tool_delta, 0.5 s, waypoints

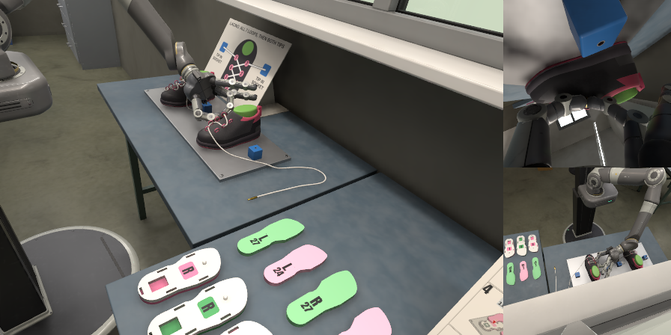R -49 444 886, 63 42 -66, 77 -43 46, 0, tips 0 -13 158, 30 125 157, 0 9 160, -30 125 157. Base. Camera 532, 5 58 81, 100 -9 0

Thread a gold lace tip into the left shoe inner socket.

R522491488510516484500t500506496i500493506m500489493r500492507 B500500500
